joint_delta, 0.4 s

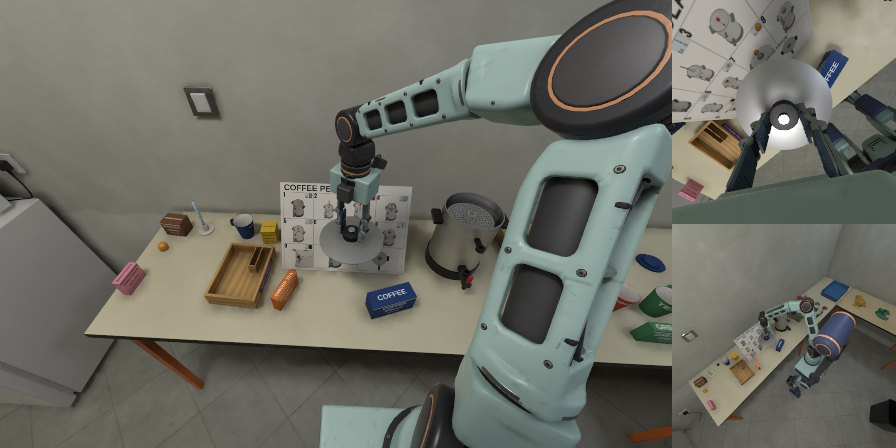R joints 27 32 54 104 -29 60 -111, 483 117 273, -1 0 -100, -51 -86 0, 46. Torso joints 413. Base. Camera 1 137 772, 71 3 -71, 4 -100 0

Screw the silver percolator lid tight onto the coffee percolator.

R499499500500500500501490 B509471500
